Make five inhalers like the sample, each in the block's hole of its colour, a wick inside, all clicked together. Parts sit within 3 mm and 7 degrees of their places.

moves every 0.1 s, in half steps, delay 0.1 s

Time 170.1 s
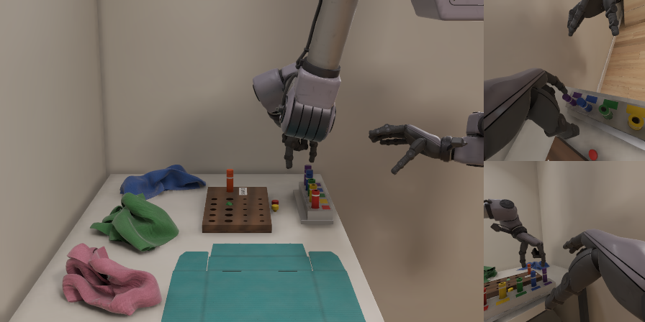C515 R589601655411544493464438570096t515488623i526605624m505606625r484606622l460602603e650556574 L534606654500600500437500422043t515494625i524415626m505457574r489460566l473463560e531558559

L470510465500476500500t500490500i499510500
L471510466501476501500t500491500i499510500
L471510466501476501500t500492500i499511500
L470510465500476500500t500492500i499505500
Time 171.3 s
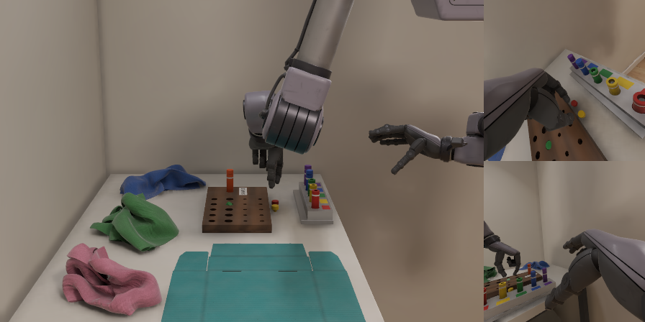C515 R589601655411544493464438570096t515488623i526605624m505606625r484606622l460602603e650556574 L518614634500600500481500402012t515473624i522436625m505457574r489460565l473462560e522557532

L499512499
L501506501
hold
hold
hold
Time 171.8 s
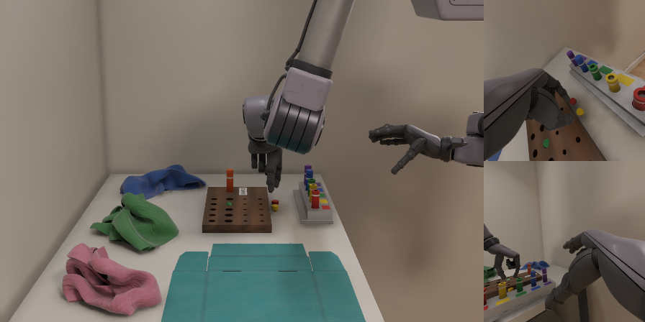C515 R589601655411544493464438570096t515488623i526605624m505606625r484606622l460602603e650556574 L517616634500600500482500402012t515473624i522435625m505457574r489460566l473463559e522557531

L500502500
L501506501
L503510500
L503512500
L503512500
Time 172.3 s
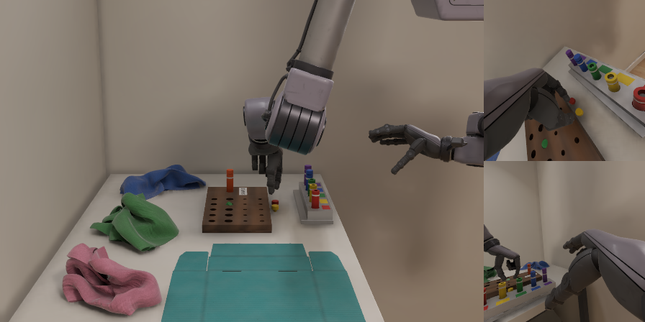C515 R589601655411544493464438570096t515488623i526605624m505606625r484606622l460602603e650556574 L518617634500600500482500402012t515473624i522435625m505457574r489460566l473463559e523557532

L503512500
L503512500
L503512500
L503512500
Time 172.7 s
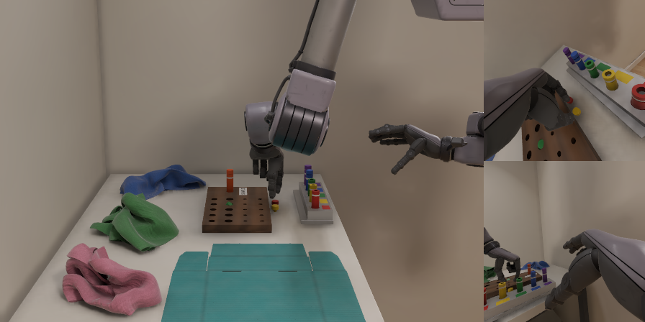C515 R589601655411544493464438570096t515488623i526605624m505606625r484606622l460602603e650556574 L518620634500600500482500402012t515473624i522435625m505457574r489460566l473463559e524558532

L503512500
L503512500
L501510501
L501510501
